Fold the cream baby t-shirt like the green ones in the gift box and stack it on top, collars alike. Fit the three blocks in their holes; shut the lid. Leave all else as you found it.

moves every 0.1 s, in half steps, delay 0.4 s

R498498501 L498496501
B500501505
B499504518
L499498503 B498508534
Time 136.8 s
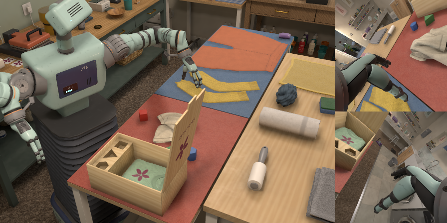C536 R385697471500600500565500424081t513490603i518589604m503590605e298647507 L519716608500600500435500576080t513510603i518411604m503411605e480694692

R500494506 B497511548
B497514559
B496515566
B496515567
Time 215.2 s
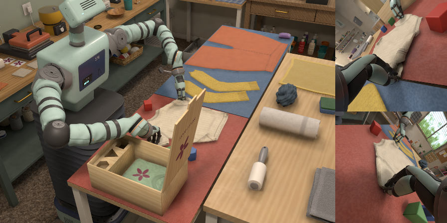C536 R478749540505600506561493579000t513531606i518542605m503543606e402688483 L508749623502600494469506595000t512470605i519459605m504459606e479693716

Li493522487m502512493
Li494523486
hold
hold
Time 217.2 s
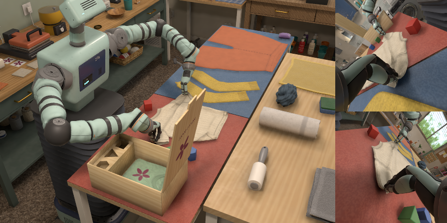C536 R479744542504600506561493579000t512535605i518540605m503539606e403686483 L514743628498600493521507598000t510466604i519461604m503461605e482694713

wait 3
R500492504 L497498499
R502486508 L496500497
R503482510 L495500496
R504480512 L495500494
R503478514500498500500 L495500496
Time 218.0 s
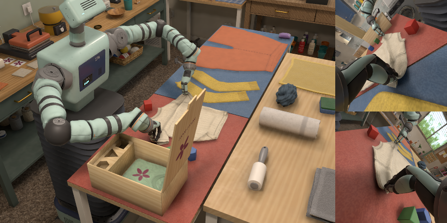C536 R479744542504600506561493579000t512535605i518540605m503539606e403686483 L514744628498600494522506597000t510466604i519461604m503461605e482694713

R504478516 L495500496
R506478520 L495500496
R506478520e520484508 L495500496
R507476521498498501500
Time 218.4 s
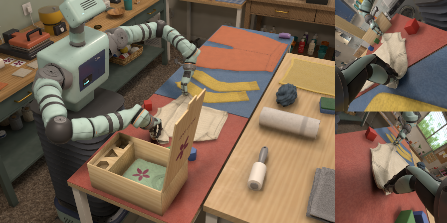C536 R480740544504600505561493579000t512535605i518540605m503539606e405684484 L513744627498600494522506597000t510466604i519461604m503461605e482695712

R510474524496498502500
R509474527495500503500 L497496499
R509476529495500503500
R511476530495500503500m502487492
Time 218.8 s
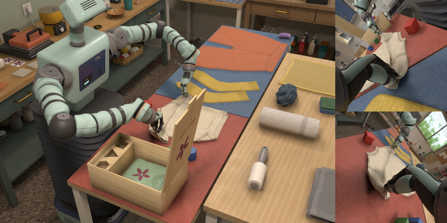C536 R481736548504600505560493579000t512535605i518540605m503539606e409680485 L513745626498600494522506597000t510466604i518461604m503461605e483695712

R512480532496500505500
R513484534496502505500
R511484535493502504500
R512486536493500504500
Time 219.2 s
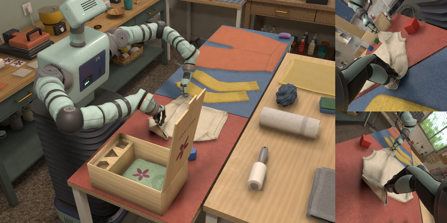C536 R484731554502600501560498580000t512536605i518540605m503539606e416676489 L513745626498600494522506597000t510466604i518461604m503461605e483695712

R514488540494500505500
R514490540494500505500
R514492540491500505500
R514496540491500505500
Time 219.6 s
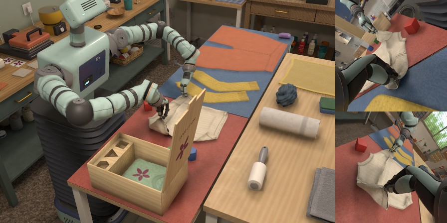C536 R487728562498600497560504580000t512536605i518540605m503539606e424672495 L513745626498600494522506597000t510466604i518461604m503461605e483695712

R514500540491500505500
R514504540492500506500
R515506537492500506500
R514508536491500505500
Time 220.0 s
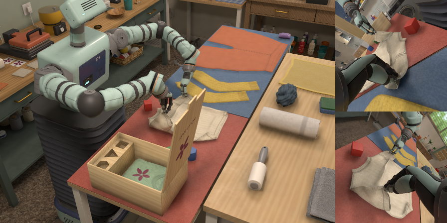C536 R491727571494599491560511579000t512536605i518540605m503539606e433669504 L513745626498600494522506597000t510465604i518461604m503461605e483695712

R511508535491500505500
R510512533492500506500
R511514530492500506500
R510516528491500505500
